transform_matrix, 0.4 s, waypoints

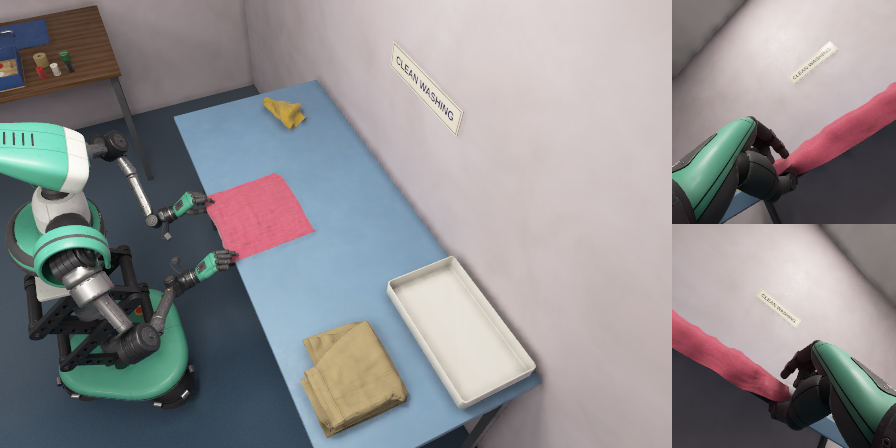R 499 -155 799, 91 1 -42, 42 0 91, 20, tips 15 23 124, 15 72 125, 7 44 74, -10 40 66, -21 39 59. L 497 135 796, 90 1 -43, -43 0 -90, 12, tips 15 -27 124, 16 -65 125, 6 -44 73, -10 -40 65, -21 -39 59. Base. Camera 359 -1272 2320, 28 57 -77, 91 -42 2
right matrix: -0.006 0.421 0.907 0.499 1.000 -0.001 0.007 -0.155 0.004 0.907 -0.421 0.799; gripper: 0.020; thumb: 0.015 0.023 0.124; index: 0.015 0.072 0.125; middle: 0.007 0.044 0.074; ring: -0.010 0.040 0.066; little: -0.021 0.039 0.059
left matrix: 0.006 -0.433 0.901 0.497 -1.000 -0.002 0.006 0.135 -0.001 -0.901 -0.433 0.796; gripper: 0.012; thumb: 0.015 -0.027 0.124; index: 0.016 -0.065 0.125; middle: 0.006 -0.044 0.073; ring: -0.010 -0.040 0.065; little: -0.021 -0.039 0.059
base: 0.000 0.000 0.000

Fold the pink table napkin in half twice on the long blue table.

right matrix: 0.002 0.415 0.910 0.499 1.000 -0.002 -0.001 -0.155 0.001 0.910 -0.415 0.810; little: -0.021 0.039 0.060
left matrix: 0.007 -0.418 0.908 0.497 -1.000 -0.003 0.006 0.131 0.000 -0.908 -0.418 0.790; gripper: 0.022; thumb: 0.016 -0.021 0.124; index: 0.015 -0.071 0.125; middle: 0.006 -0.043 0.074; ring: -0.010 -0.040 0.066; little: -0.021 -0.040 0.059
